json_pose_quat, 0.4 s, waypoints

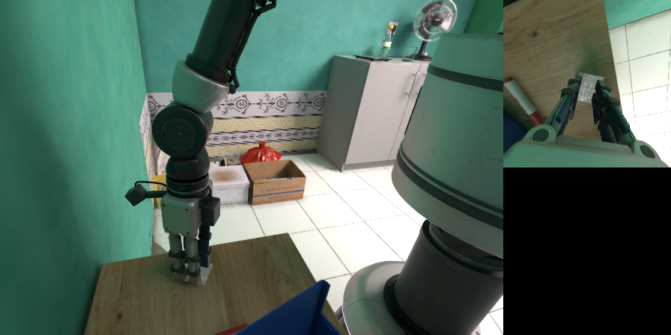R 271 464 583, -3 3 -100, 66 -75 -5, 28. Camera -50 585 968, 70 -53 -48, -58 -81 5
{"arm": {"position": [0.271, 0.464, 0.583], "rotation": [0.022, -0.935, -0.353, 0.010], "gripper": 0.028}}

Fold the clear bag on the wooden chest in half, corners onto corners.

{"arm": {"position": [0.269, 0.465, 0.580], "rotation": [0.001, -0.936, -0.353, 0.000]}}
